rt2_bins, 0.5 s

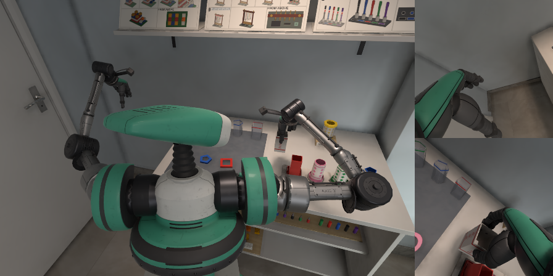R 450 -384 179, 0 0 -100, 95 -30 0, 40, tips 15 19 124, 24 74 125, 6 74 125, -10 43 56, -22 42 51. L 669 328 286, 0 0 -100, -100 0 0, 96, tips 15 12 123, 21 -106 124, 4 -106 125, -13 -107 122, -28 -104 102. Base. Camera -359 -80 784, 81 2 -59, -2 -100 -5

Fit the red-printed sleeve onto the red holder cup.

0 87 90 141 127 127 123 189 128 128 128 128 128 128 128 128 128 128 128 128 128 128 128 128 128 128 128 128 128 0 128 128 128 128 128 128 128 128 128 128 128 128 128 128 128 128 128 128
